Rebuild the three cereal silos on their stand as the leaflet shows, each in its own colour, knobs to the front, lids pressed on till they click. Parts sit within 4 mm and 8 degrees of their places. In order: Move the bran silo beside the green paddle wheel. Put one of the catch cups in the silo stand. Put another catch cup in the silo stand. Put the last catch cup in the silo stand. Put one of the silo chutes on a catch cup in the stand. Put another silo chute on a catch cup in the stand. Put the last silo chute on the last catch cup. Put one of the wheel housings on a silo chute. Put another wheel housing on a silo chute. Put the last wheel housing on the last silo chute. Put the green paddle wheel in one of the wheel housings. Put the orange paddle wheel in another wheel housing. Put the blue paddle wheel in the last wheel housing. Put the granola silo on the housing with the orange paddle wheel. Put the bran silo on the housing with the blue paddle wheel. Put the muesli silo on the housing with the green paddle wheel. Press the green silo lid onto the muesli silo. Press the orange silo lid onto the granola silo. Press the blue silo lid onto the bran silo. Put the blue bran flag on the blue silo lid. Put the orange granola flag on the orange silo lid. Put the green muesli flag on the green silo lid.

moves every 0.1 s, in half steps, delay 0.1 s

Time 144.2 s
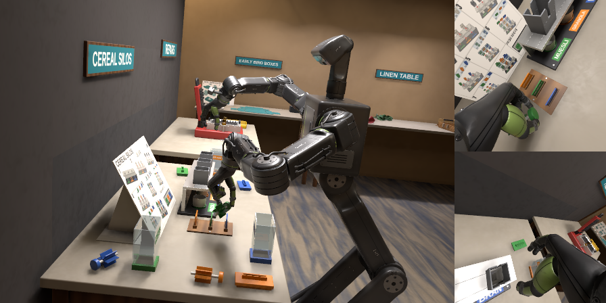C513 R484578719500600501432500573068t515505624i523588625m506588625r490541566l478539560e565527744 L508620591533593482581463456012t515473624i515435625m506456564r490459557l479459552e531571514

L477430615502566500500m500499499r500498499l500499499
L477430613502566502500
L477430613502566502500
L477436613502564502500
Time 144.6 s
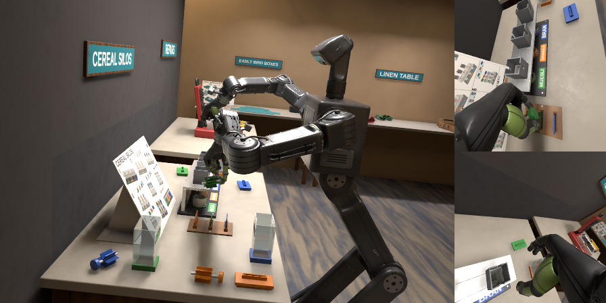C513 R485578719500600500432500573068t515505624i523588625m506588625r490541566l478539560e566527744 L502605616520592468549462422013t515473624i515435625m506455563r490457556l478458551e515565538

L479456605502562502500
L482480592502556502500
L488502566502540502500
R502496496 L493514538502526502500
